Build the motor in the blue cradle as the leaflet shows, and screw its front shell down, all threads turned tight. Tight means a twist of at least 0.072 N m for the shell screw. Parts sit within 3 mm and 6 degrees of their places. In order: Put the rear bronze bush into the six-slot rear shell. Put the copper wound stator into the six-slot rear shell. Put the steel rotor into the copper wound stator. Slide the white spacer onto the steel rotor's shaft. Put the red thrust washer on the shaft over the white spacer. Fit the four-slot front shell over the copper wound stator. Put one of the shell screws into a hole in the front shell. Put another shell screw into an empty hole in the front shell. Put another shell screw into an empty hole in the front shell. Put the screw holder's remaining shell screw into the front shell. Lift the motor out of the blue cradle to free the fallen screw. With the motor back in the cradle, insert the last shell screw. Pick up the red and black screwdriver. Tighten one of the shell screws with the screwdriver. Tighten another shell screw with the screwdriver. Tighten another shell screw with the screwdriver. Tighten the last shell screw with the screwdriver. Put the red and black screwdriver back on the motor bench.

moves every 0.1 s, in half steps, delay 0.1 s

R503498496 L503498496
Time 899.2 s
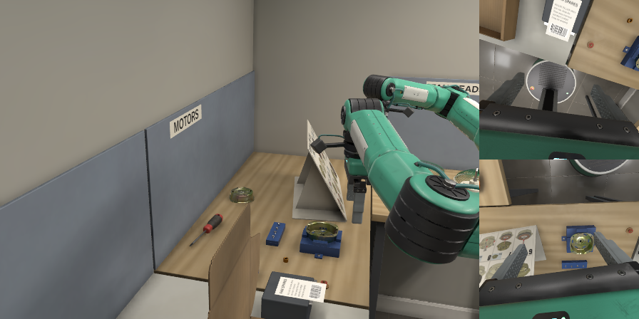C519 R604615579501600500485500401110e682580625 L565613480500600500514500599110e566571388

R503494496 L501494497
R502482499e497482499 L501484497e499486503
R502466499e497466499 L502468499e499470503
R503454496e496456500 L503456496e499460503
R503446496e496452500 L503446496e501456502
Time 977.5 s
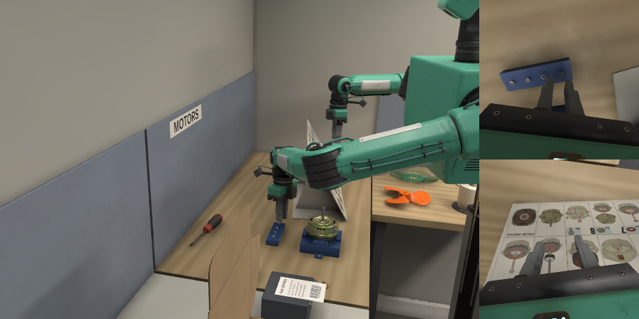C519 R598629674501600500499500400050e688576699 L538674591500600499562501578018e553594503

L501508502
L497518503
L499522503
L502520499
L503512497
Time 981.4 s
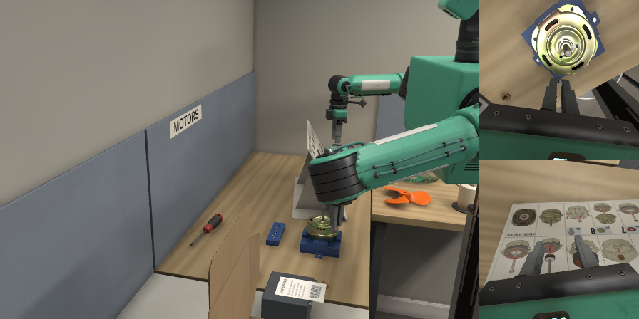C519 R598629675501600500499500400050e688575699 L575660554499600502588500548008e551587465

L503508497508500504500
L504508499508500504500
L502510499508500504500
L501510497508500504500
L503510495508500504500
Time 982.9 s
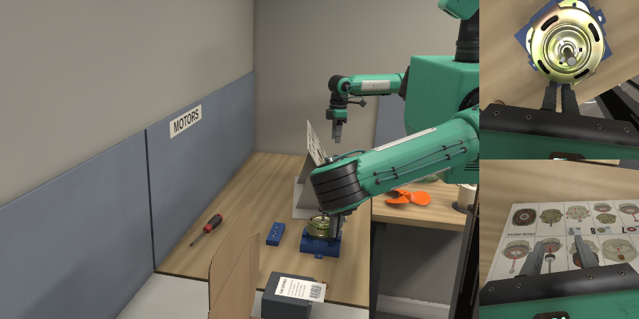C519 R598629675501600499499499400050e688575699 L575668554497600505588501548008e552591464

hold
hold
hold
L501498497500500500506
hold
hold
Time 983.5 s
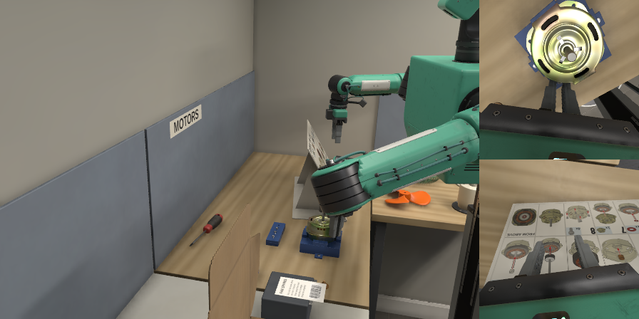C519 R598629675501600500499500400050e688575699 L575668554496600506588501548014e552591463

L503482497
L502454499500500500504
L487444504500488500500
L466450513500472500500
L440472523500452500500
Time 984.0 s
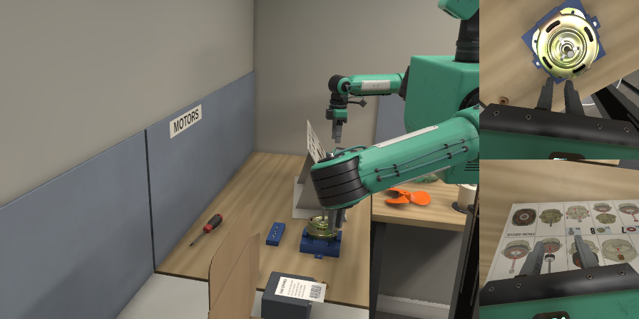C519 R598629674501600500499500400050e688575699 L573660554496600506586501551018e551587463

L416500533500434500500
L405516536497424499500
L402518535497422499500
L405518536500422500500
L406520536501422502500
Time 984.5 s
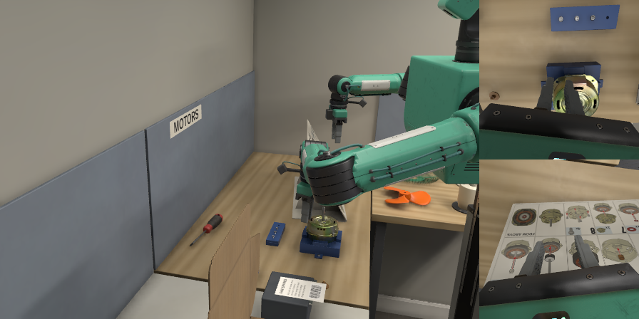C519 R598629675501600500499500400050e688575699 L551660563495600501542501591018e551589471

L421530529501434502500
L441540521501452502500
L468546510503474501500
L489542504503490501500
L497530499
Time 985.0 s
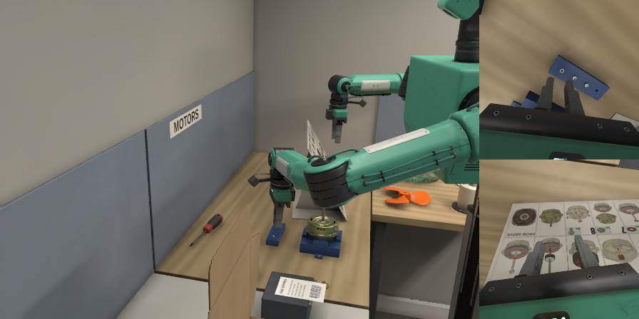C519 R598629675501600500499500400050e688576699 L532671571495600498489501599018e552597482

hold
L502502499
hold
hold
hold
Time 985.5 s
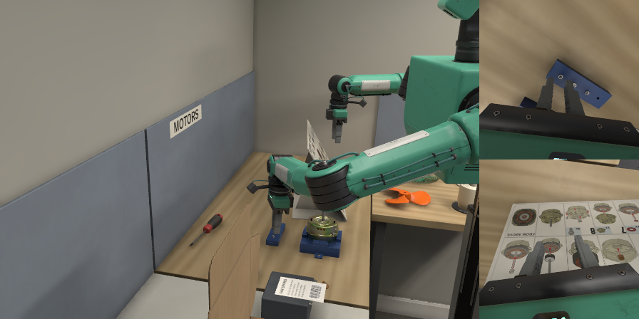C519 R598629675501600500499500400050e688576699 L532674571495600498489501599018e553598483

L501508497499500498500
L501520497
L502524499
L502520499
L502510499
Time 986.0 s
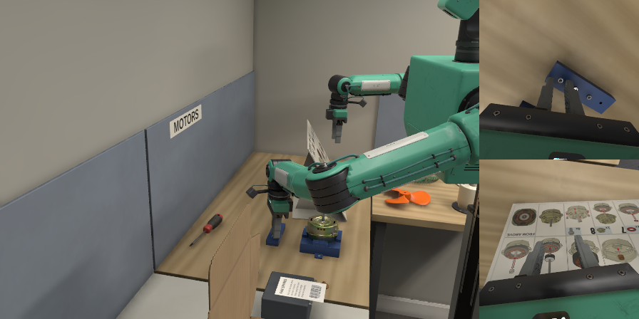C519 R598629675501600500499500400050e688576699 L532678571496600498489502599018e554600484

L501502497
hold
L501498497500500500489
L501498497
hold
hold
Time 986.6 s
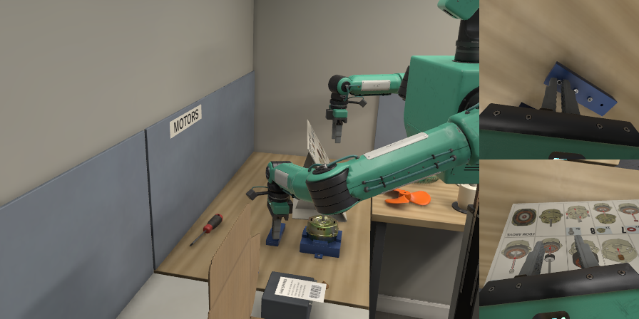C519 R598629674501600500499500400050e688576699 L531679571496600498489502599008e554601484

hold
L501498497500500500497
hold
hold
L502480499
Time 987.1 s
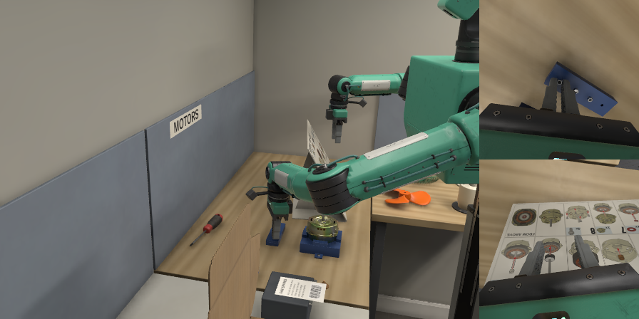C519 R598629675501600500499500400050e688576699 L531679571496600498489502599008e554601484

L504462499
L511450503
L523446507502498499500e494486500
L546450519502490499500e498494507
L568458529500482500500
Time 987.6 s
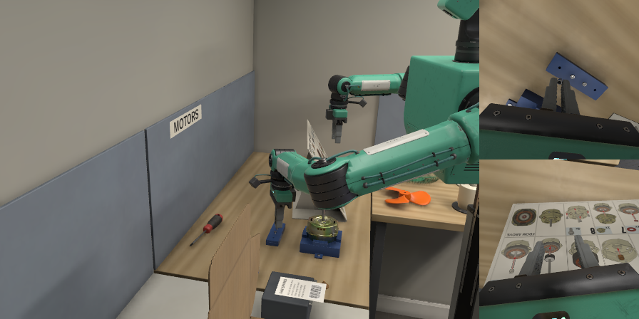C519 R598629674501600500499500400050e688576699 L535668572496600499487501599008e552597483

L586464532500478500500
L593468527500478500500
L595472514500478500500
L597472501499478498500
L598474484499478498500
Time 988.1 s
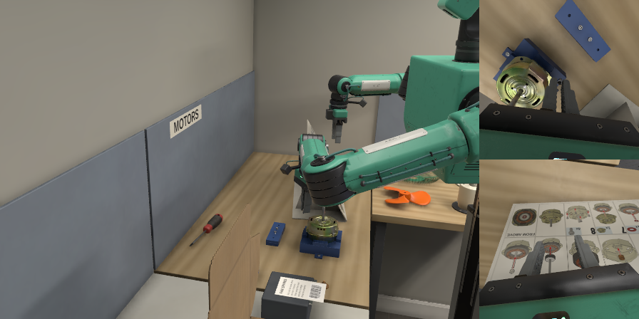C519 R599629675501600500499500400050e688575699 L558659579496600498468501595008e552597487

L594476472502478499500e507520489
L581488470502482499500e511528488
L564502476499486498500e511526494
L538516486499492498500
L515522493
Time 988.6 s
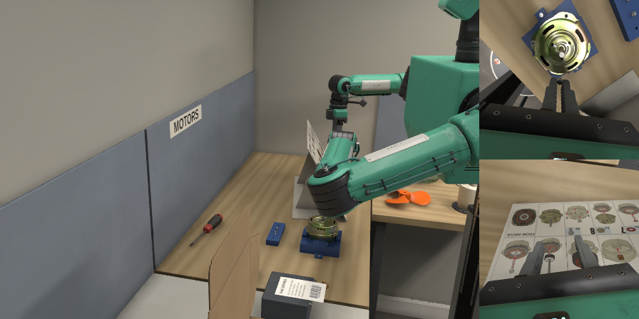C519 R599629674501600500499500400050e688575699 L579656573498600498452501588008e554602485

L503516497
hold
hold
hold
L504500499499500503500
L504502499
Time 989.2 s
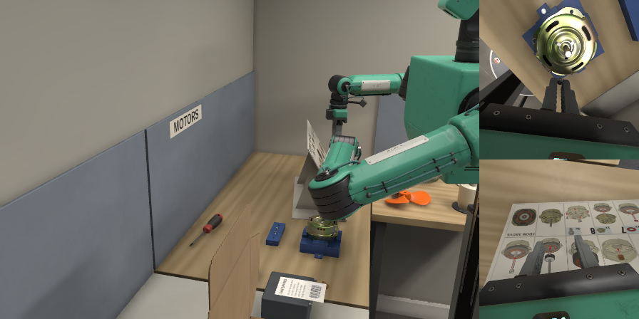C519 R598629674501600500499500400050e688575699 L580659573498600498452501588008e555604485

L502504499497500505500
L501508497496500508500
L503510497496500508500
L504510499498500507500
L502508499498500507500
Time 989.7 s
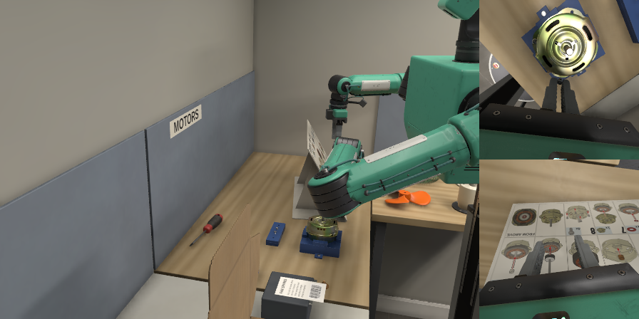C519 R598629675501600500499500400050e688575699 L580662573492600495452501588008e555604487

L501508497496500508500
L503510497496500508500
L504510499496500508500
L504510499495500506500
L501508497
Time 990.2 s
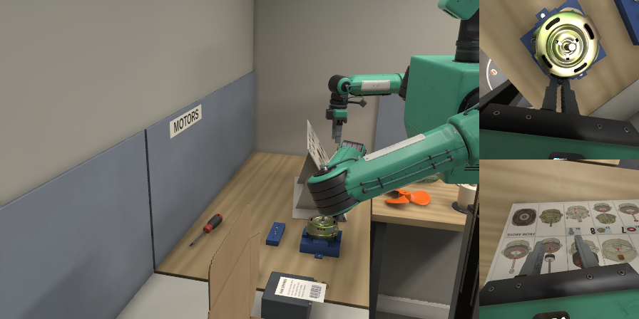C519 R598629675501600500499500400050e688575699 L581665573486599491452501588008e556605491

L501508497501500502500
L501510497
L501510497501500497500
L499508496507500487500
L499504496510500480500
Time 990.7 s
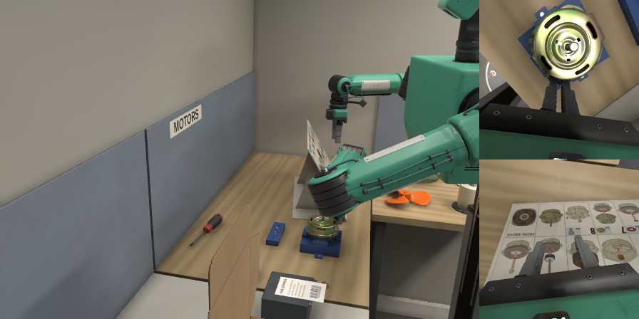C519 R598629675501600500499500400050e688575699 L580667573487599491452501588008e556606491

L501504497510500484500
L501504497505500494505
hold
L502498499
hold
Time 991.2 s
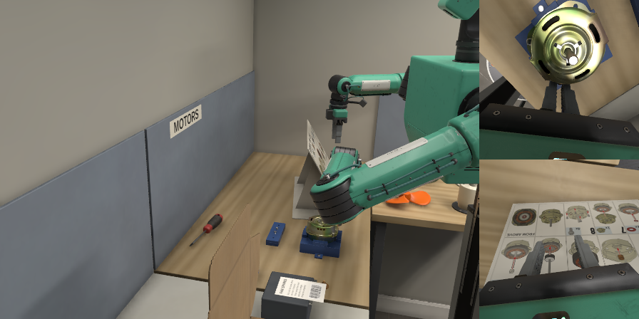C519 R599629675501600500499500400050e688575699 L580668573496600496452501588008e557607486

hold
hold
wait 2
L503498497500500500510
L503498497500500500506
hold
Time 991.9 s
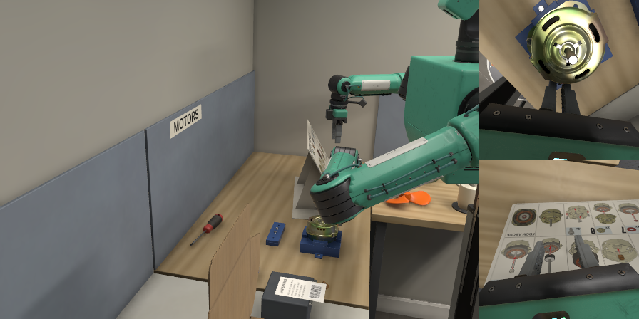C519 R598629675501600500499500400050e688575699 L580668573496600496452501588018e557607486

hold
L502494499
L502474499
L499448498
L491430499
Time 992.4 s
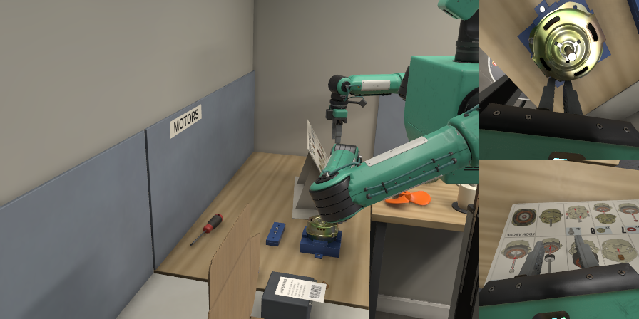C519 R598629675501600500499500400050e688575699 L580665573496600496452501588014e556606486

L482428502500494500504
L459442504500470500500
L439462507502444499500
L421482508502428499500
L409494512502424499500e505512503
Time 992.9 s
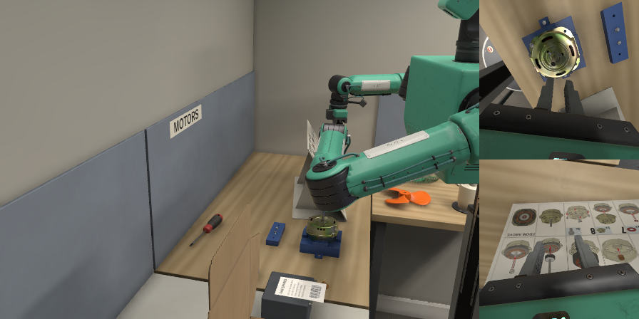C519 R599629675501600500499500400050e688575699 L569650574497600496429501570018e553599485

L403500512503422501500
L405502511501422502500
L409506512503422501500
L416512512503426503500
L433524506501440504500
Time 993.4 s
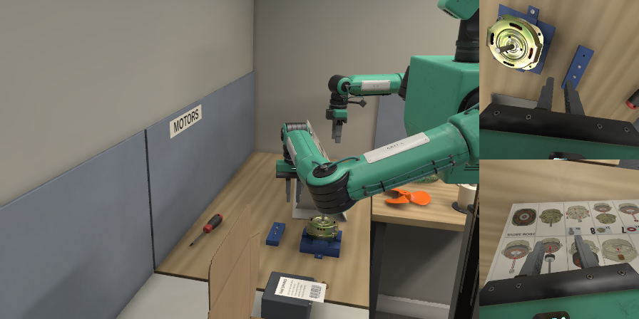C519 R598629675501600500499500400050e688575699 L541652578501600496400501497018e554602488

L451534505501456502500
L470544503503476501500
L482550502
L491554499
L497558499e516528510
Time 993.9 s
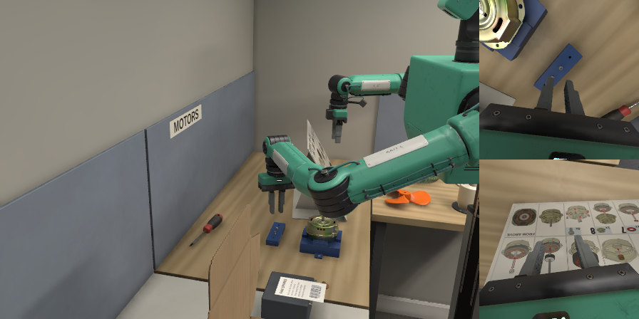C519 R598629674501600500499500400050e688575699 L532663580501600497403501476018e556605491

L501554497
L502540499
L501520497
hold
hold
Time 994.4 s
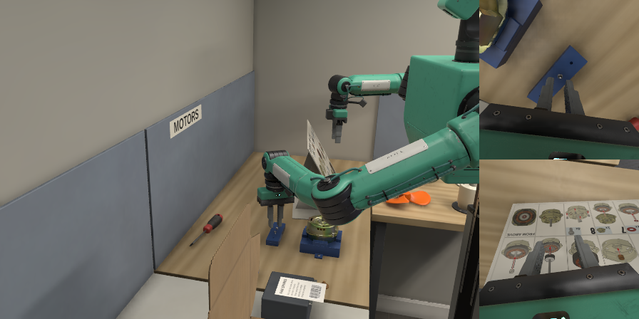C519 R598629675501600500499500400050e688575699 L532673580501600497403501476018e559611492

hold
L502520499
L501538497501500502500
L503528497
hold
hold
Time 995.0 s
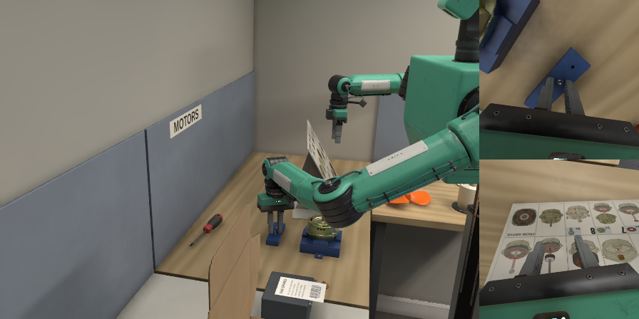C519 R598629675501600500499500400050e688575699 L532679580501600498403500476018e560613493

L501498497500500500489
hold
hold
hold
hold
L502498499500500500497
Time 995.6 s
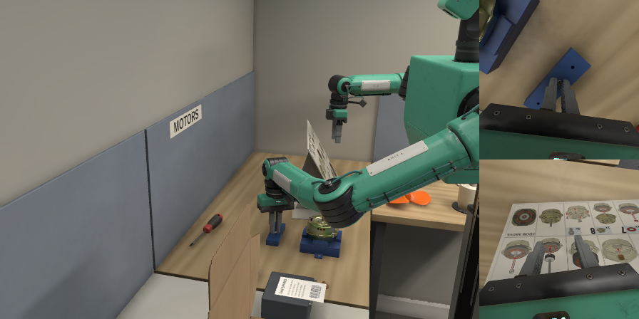C519 R598629675501600500499500400050e688575699 L532679580501600498403500476008e560613493

hold
hold
L503478497
L506460498
L523446499500494500500
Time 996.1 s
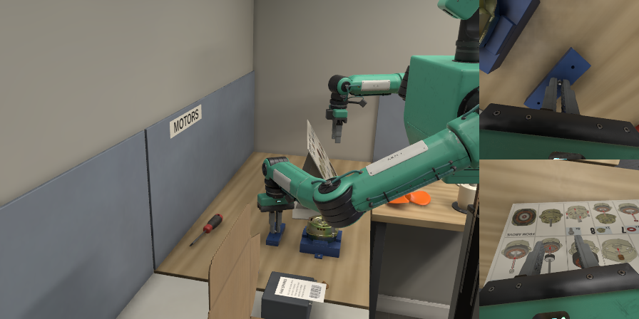C519 R598629675501600500499500400050e688575699 L532677579501600497403500476008e560612493

L546442498500488500500
L572444496500482500500
L592450494500476500500e507516483
L601452495500474500500e512522490
L597456495500476500500e511520496
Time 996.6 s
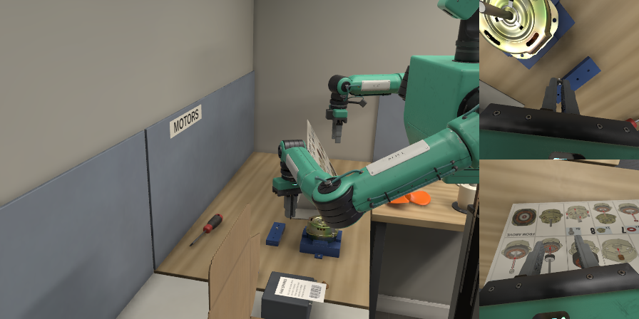C519 R598629674501600500499500400050e688575699 L546663579500600498407500464008e559612488

L568482495500484500500
L533506498500492500500
L512512498
hold
hold
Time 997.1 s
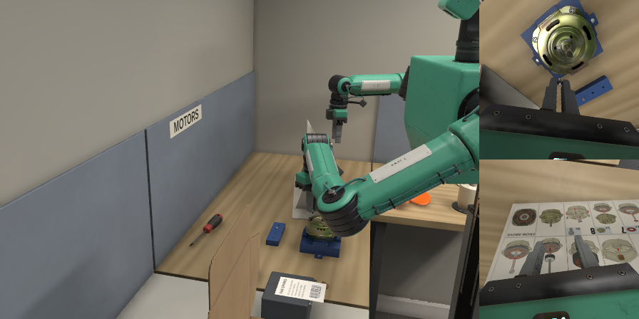C519 R598629675501600500499500400050e688575699 L561659579500600498412499452008e562616487

hold
L501498497499500498500
L501502497497500497500
L502506499495500497500
L502508499495500497500e496492514
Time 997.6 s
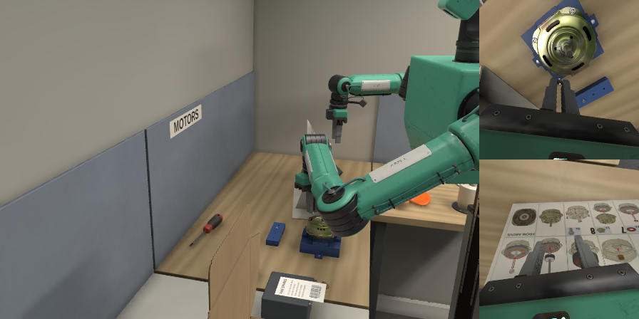C519 R598629674501600500499500400050e688575699 L561660579502600496412500452008e562616488

L502508499493500498500e490482514
L502508499492500496500e490480514
L502508499494500495500e492486515
L499508498494500495500
L501510497492500496500
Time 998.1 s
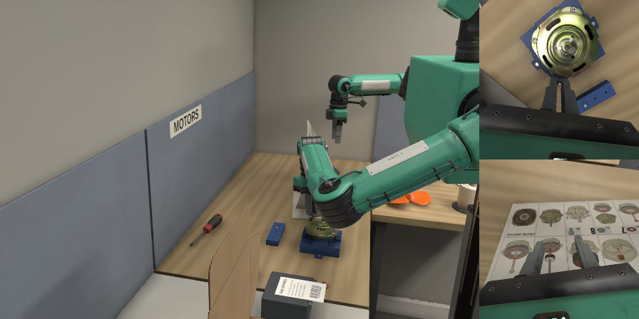C519 R598629675501600500499500400050e688576699 L561663579506599489412500452008e560612492

L502508499493500498500
L502508499495500497500
L501510497495498497500
L503510497
L503510497501500502500
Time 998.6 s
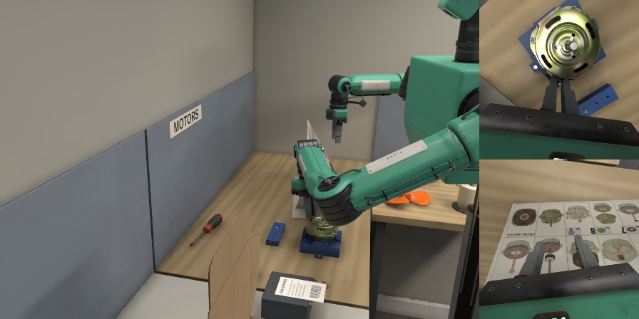C519 R598629675501600500499500400050e688576699 L561666579508598484413500451008e560612494

L503510497505500503500
L503508497514500506500
L502500499497500499500
hold
hold
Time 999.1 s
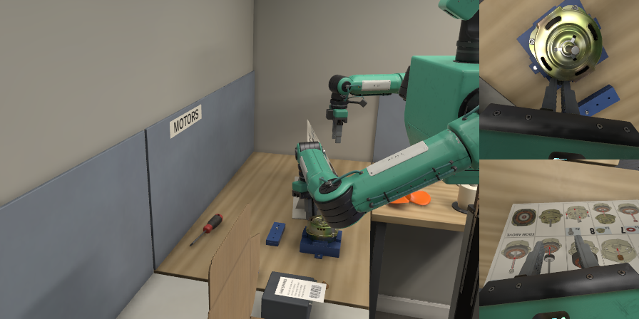C519 R599629674501600500499500400050e688576699 L561667579508599485413500452008e560613493

hold
hold
hold
L501496497503500501500
L501492496504502501500
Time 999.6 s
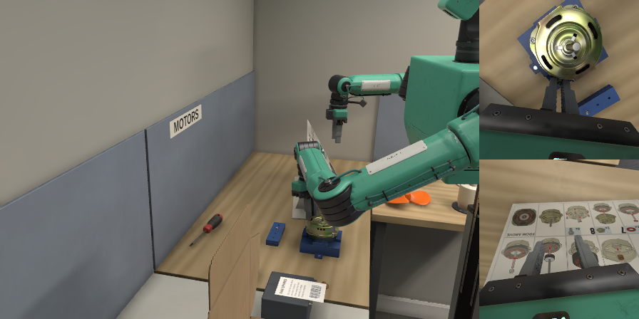C519 R598629674501600500499500400050e688576699 L561667579508599485413500451008e560613494

L501492496
hold
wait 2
L502500499
L503504497499498503500
L503506497501498502500
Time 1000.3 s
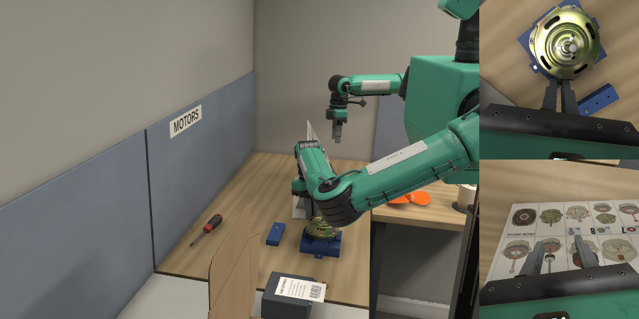C519 R598629675501600500499500400050e688576699 L561666579508599486412500452008e560613493

L503506497505500503500
L501506497515500508500
L502500499500500500500
hold
hold
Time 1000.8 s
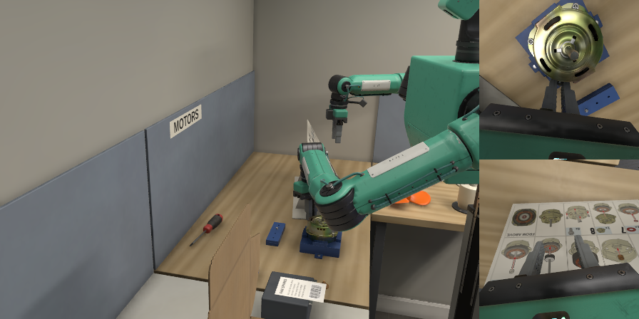C519 R599629674501600500499500400050e688576699 L561667579506599488412500452008e560613493

hold
hold
hold
L502494499498500501500
L502490499497500499500
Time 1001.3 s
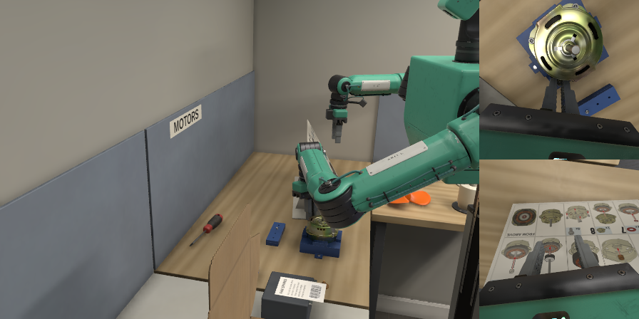C519 R598629674501600500499500400050e688576699 L561667579506599488412500452008e560613493

L502490499497500499500
hold
hold
hold
L503500497
L503504497
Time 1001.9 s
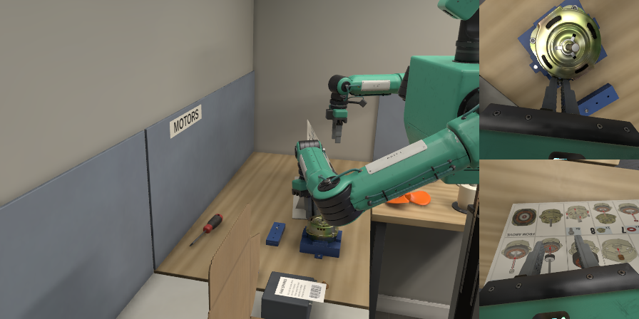C519 R598629674501600500499500400050e688576699 L561666579507599486412499452008e560612494

L503506497502500499500
L501508497
L501506497509500503500
L501498497500500500500
L501500497496500499500
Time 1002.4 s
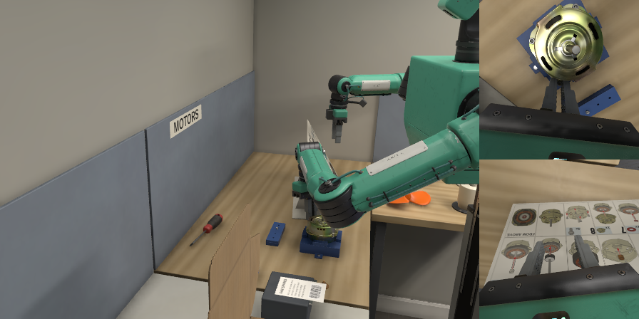C519 R599629675501600500499500400050e688576699 L561667579506599489412500452008e560613492

hold
hold
hold
hold
L500494500
L500490500499500498500
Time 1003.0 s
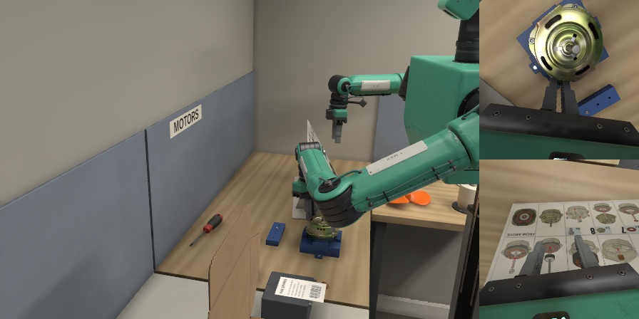C519 R598629674501600500499500400050e688576699 L561667579507599487412500452008e560613493

L499490498
hold
hold
hold
hold
L503502497498500501500
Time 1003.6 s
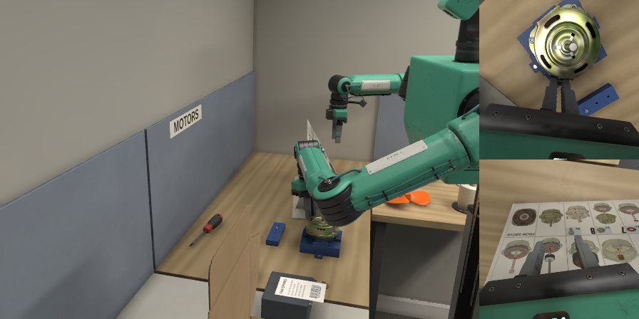C519 R598629674501600500499500400050e688576699 L560666579508599487412500452008e560612493

L503506497
L503508497503500503500
L503506497510500505500
L501498497500500500500
hold
